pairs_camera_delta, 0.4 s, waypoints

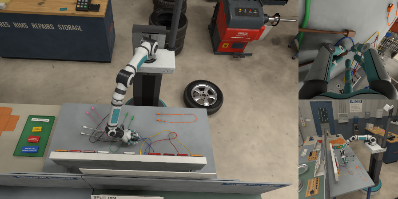R -106 316 1599, 69 36 63, 62 17 -77, 32, tips 0 -24 147, 24 -8 147, 14 20 147, -15 20 147, -24 -7 146. Base. Camera 2393, 4 -54 -84

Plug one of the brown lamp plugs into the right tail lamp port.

position x=+0 y=+0 z=+1 grip=-18 thumb thumb_x=+0 thumb_y=+9 thumb_z=-1 index index_x=-11 index_y=+4 index_z=-2 middle middle_x=-7 middle_y=-10 middle_z=-2 ring ring_x=+6 ring_y=-9 ring_z=-2 little little_x=+10 little_y=+2 little_z=-1 | base forward=+0 left=-1 turn_left=+0.0
